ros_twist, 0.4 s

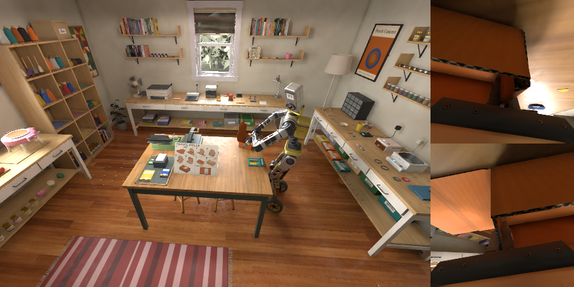R 475 -126 32, 58 4 -81, -7 100 0, 2. L 471 102 34, 57 2 -82, 0 100 3, 9. Base. Camera -3 1769 1234, 37 -74 -56, -89 -45 0

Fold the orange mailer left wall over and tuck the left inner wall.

right_twist: {linear: {x: 0.000, y: 0.000, z: 0.000}, angular: {x: 0.00, y: 0.00, z: 0.00}}
right_gripper: {position: 0.003}
left_twist: {linear: {x: -0.001, y: -0.003, z: -0.054}, angular: {x: 0.01, y: -0.01, z: -0.01}}
left_gripper: {position: 0.024}
cmd_vel: {linear: {x: 0.000, y: 0.000}, angular: {z: 0.000}}
